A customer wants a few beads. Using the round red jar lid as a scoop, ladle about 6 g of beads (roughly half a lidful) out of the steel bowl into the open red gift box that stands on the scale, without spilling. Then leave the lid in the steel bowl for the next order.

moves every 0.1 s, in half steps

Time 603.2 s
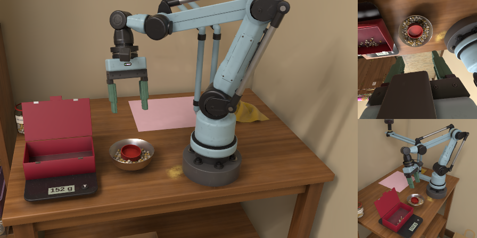C529 R474616476511594468595500532068

hold
hold
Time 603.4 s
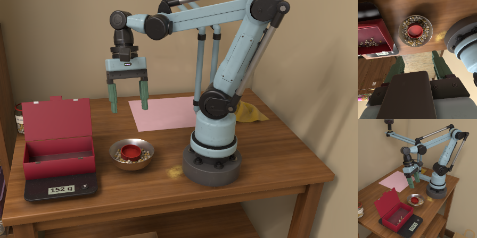C529 R474616476511594468595500532068

hold
hold
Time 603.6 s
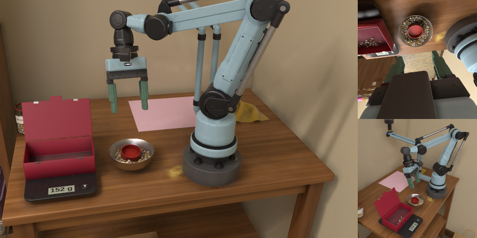C529 R474616476511594468595500532068

hold
hold
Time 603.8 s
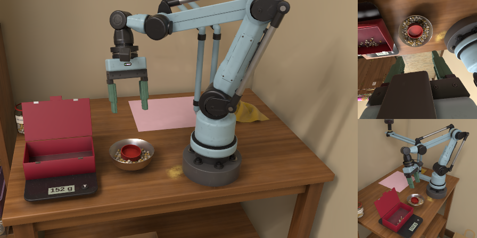C529 R474616476511594468595500532068

done
